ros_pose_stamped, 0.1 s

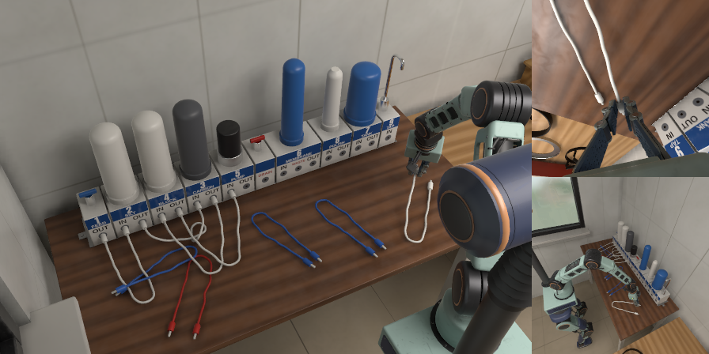R 558 -259 80, 24 -21 -95, 66 76 0, 15. Base. Camera -316 605 1298, 62 -26 -74, -39 -92 -1
pose: {position: {x: 0.5582, y: -0.2595, z: 0.0803}, orientation: {x: 0.345, y: 0.925, z: -0.056, w: 0.149}}
gripper: {position: 0.0145}
base: {forward: 0.0000, left: 0.0000, turn_left: 0.000}

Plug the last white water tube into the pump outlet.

pose: {position: {x: 0.5605, y: -0.2477, z: 0.1438}, orientation: {x: 0.330, y: 0.931, z: -0.053, w: 0.147}}
gripper: {position: 0.0000}
base: {forward: 0.0000, left: 0.0001, turn_left: 0.000}
